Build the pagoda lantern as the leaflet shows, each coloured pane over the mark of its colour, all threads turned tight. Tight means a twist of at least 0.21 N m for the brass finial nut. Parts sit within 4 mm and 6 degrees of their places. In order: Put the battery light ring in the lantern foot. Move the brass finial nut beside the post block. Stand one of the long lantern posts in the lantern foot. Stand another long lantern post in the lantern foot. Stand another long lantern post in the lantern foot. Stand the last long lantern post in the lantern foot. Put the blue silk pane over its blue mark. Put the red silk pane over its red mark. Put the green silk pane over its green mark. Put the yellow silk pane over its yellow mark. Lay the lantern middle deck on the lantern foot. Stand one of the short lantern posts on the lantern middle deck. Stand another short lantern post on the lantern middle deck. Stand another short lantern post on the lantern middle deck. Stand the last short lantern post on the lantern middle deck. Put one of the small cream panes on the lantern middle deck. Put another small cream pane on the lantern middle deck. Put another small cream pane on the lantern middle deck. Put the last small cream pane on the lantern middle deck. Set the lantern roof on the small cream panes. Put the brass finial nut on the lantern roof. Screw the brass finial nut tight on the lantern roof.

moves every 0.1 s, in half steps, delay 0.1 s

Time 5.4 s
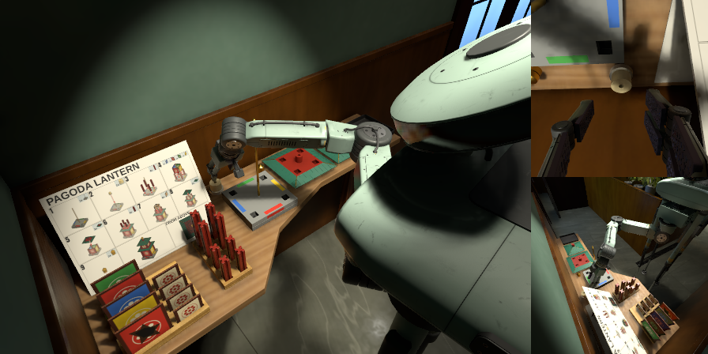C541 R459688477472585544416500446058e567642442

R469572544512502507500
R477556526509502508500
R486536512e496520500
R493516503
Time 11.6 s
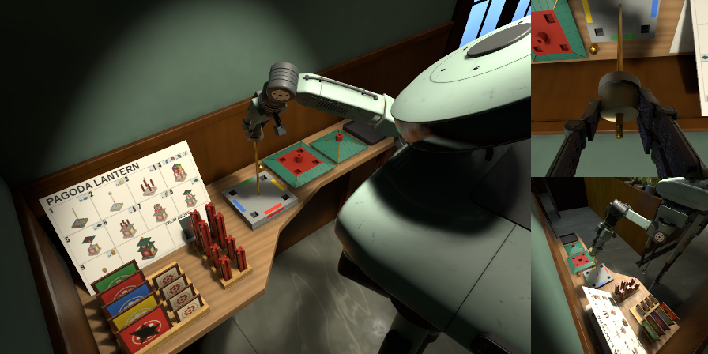C541 R491646471469580551415500448040e594629431

R501594498e515550498
R501594498e511550497
R500596500
R500594500
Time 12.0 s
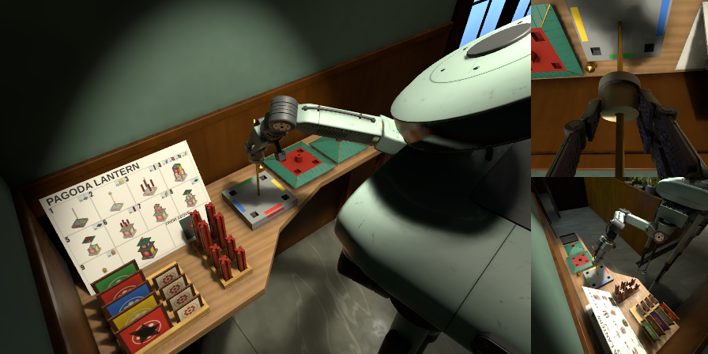C541 R491667471469580551415500448040e597640431

R501592498e509550493
R501594498e510546492
R500592500e505550491
R500582500e502546492
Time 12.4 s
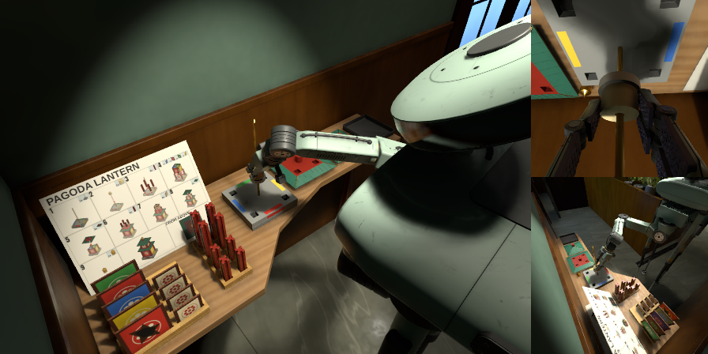C541 R491687471469580551415500448040e599652430

R501566498e502536492
R501546498e503524495
R500528500e502514497
R502514501e501506498
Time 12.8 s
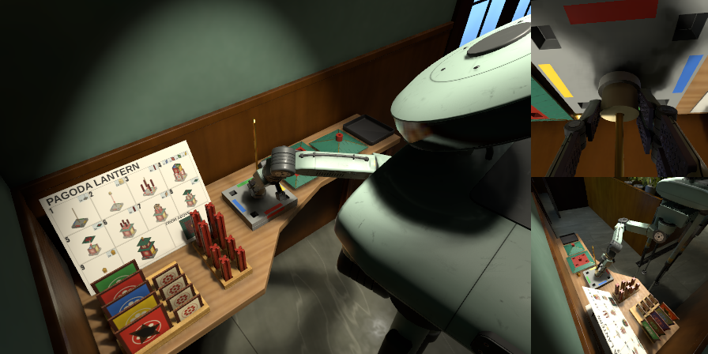C541 R491702471468580551415500448040e599660428

hold
R500502500500502500500
hold
hold
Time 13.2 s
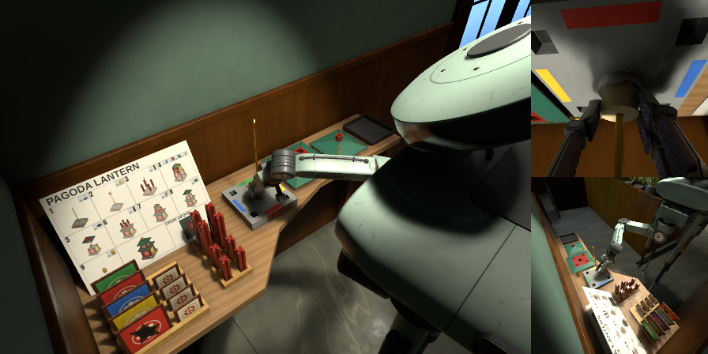C541 R491704471468580552414500448040e599661428

R500502500500500500512
hold
hold
hold
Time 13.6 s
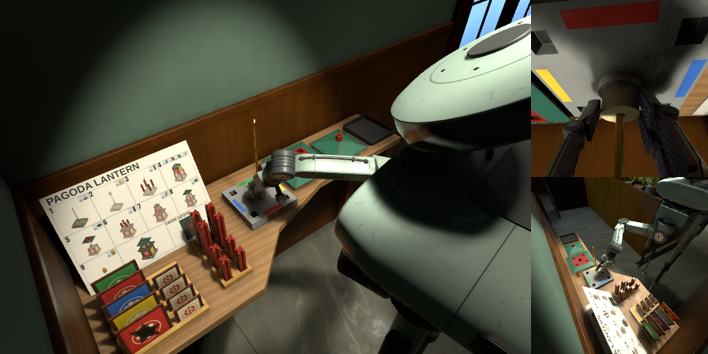C541 R491704471469580552414500448046e599661428

R503498499
R506490494
R509476485
R516458473497504498500
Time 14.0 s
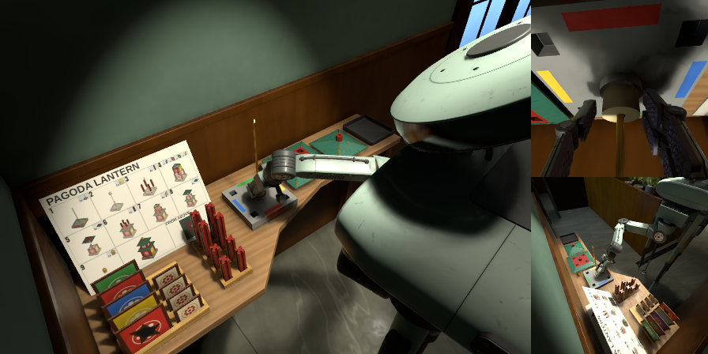C541 R491703470469580552414500448053e600661428

R526442464493512496500e509464501
R539434465489520496500e509452501
R550438474485528494491e506452501
R561462499484530492500e512470496
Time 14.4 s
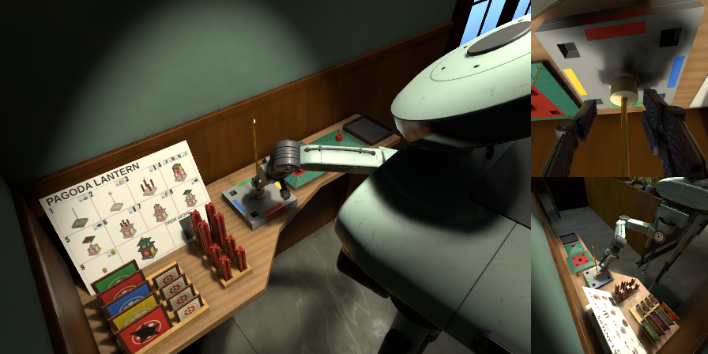C541 R497692463474583550410499456053e602654427

R571484526482528494500e524482484
R572506550481528496500e518494485
R570516565481532496500e512498491
R554522570483532497500e499504502
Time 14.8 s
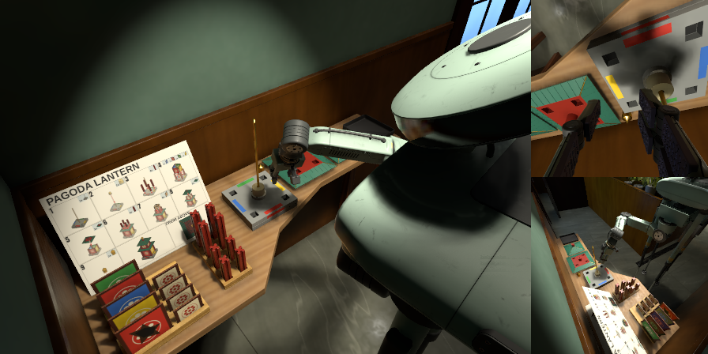C541 R510686466486588545404499473044e606649425

R540518570482532499500e483500513
R521520566482530499500e470500524
R505520566484532500500e452498534
R486518566483532501500e442500538
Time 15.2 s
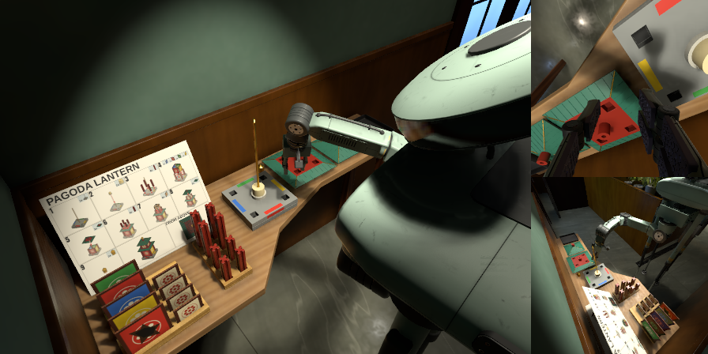C541 R521692484498595532400498500044e602650427

R470518566484532504500e429502541
R455518564484532504500e416500543
R440518562485530505500e402500544
R424518561485530505500e388502540
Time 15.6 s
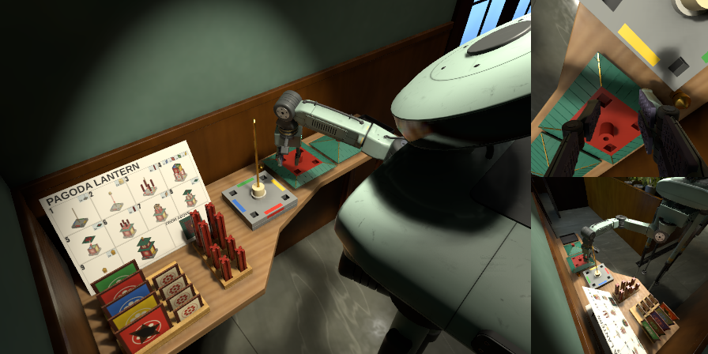C541 R515696498502598518403498524044e587650436

R414518558487530506500e380496533
R419524549489528507500
R427528540490526508500
R452530525494518506500
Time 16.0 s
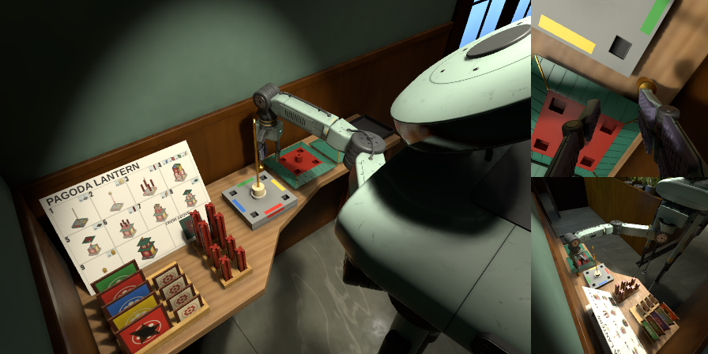C541 R498700510501600505411498546044e561650443

R477526512498510503500
R492514505501506503500
R499504502
hold
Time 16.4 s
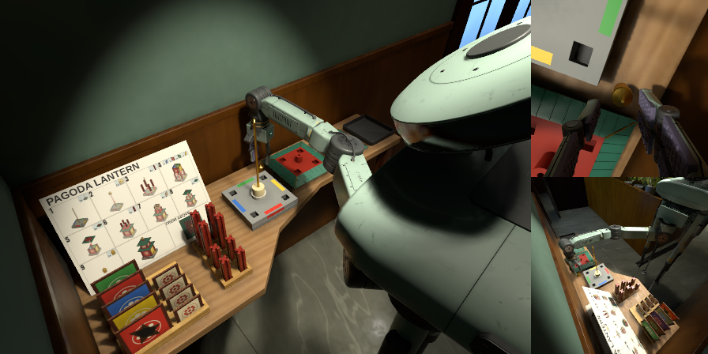C541 R492706513498600501416498554044e551652444

hold
R497514501500496500500
R494530499500492500500
R494544499
